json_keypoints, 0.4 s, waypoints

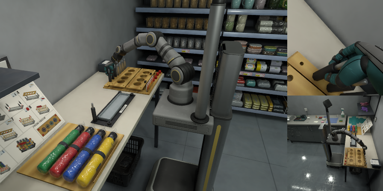R 621 -216 934, 0 0 -100, 100 0 0, 15, tips 12 26 104, 19 54 105, 4 53 104. Base. Camera -43 964 1524, 28 -82 -51, -95 -31 -2
{"arm": {"points": [620.8, -215.8, 1053.9, 603.9, -216.0, 933.8, 638.7, -216.1, 934.0], "thumb": [12.3, 25.8, 103.7], "index": [18.6, 54.1, 105.2], "middle": [3.6, 52.5, 104.2]}, "base": [0.0, 0.0, 0.000]}

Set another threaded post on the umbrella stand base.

{"arm": {"points": [620.8, -215.7, 1061.5, 611.3, -215.9, 941.5, 631.3, -215.9, 941.6], "thumb": [16.3, 42.8, 97.7], "index": [17.2, 39.9, 100.2], "middle": [3.3, 49.3, 103.1]}}
